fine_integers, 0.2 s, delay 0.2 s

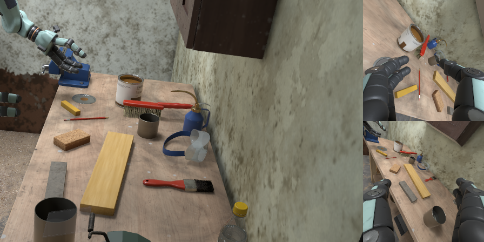R 511 -94 1184, 53 79 -31, 83 -39 41, 152, tips 0 -92 177, 15 90 178, -15 90 178. L 413 655 1056, 92 9 -39, 38 -49 79, 72, tips 0 50 177, 15 -45 178, -15 -45 178. Camera 1065 -956 1672, -11 90 -43, 97 20 17
51052,-9439,118369,-17526,-15185,-16204,15230,0,-9175,17672,1517,9012,17824,-1517,9012,17824,41342,65451,105588,19233,12043,13518,7207,0,4993,17698,1517,-4464,17817,-1517,-4464,17817

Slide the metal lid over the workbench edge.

51056,-9425,118378,-17523,-15186,-16203,15230,0,-9174,17672,1517,9011,17824,-1517,9011,17824,43086,67352,102822,17194,15085,12450,6799,0,4592,17698,1517,-4450,17837,-1517,-4450,17837
